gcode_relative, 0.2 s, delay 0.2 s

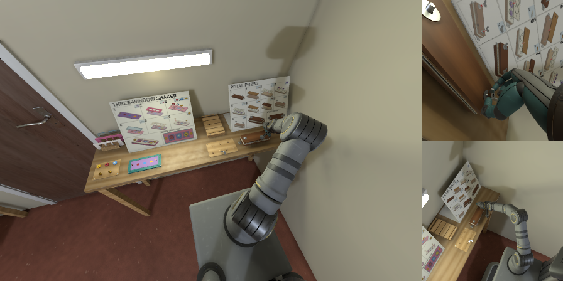R 488 -362 866, -3 -36 -93, 100 -8 0, 11, tips 15 23 91, 14 56 92, 5 37 61. Base. Camera 12 138 1543, 59 -16 -79, -26 -96 0

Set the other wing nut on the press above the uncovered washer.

G91 G1 X-1.9 Y14.3 Z18.0 A-1.9 B-1.1 C1.8 S24.1
M100 (thumb) -0.5 -6.6 0.6
M100 (index) -0.5 6.5 0.0
